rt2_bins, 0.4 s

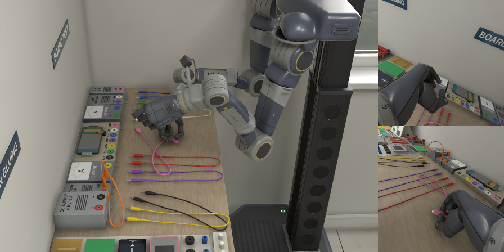R 425 103 4, -22 36 -90, 82 57 3, 2, tips 17 35 106, 18 61 108, 6 43 74, -10 40 66, -21 39 60. L 512 296 242, 50 -64 -59, -79 -62 0, 7, tips 17 -31 107, 18 -62 108, 7 -44 74, -10 -40 66, -22 -39 60. Base. Camera 422 1518 999, -3 -83 -55, -100 3 1

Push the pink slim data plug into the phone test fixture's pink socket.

0 128 128 128 128 128 128 227 129 126 127 128 128 128 128 128 128 128 128 128 128 128 128 128 128 128 128 128 128 237 128 128 128 128 128 128 128 128 128 128 128 128 128 128 128 128 128 128
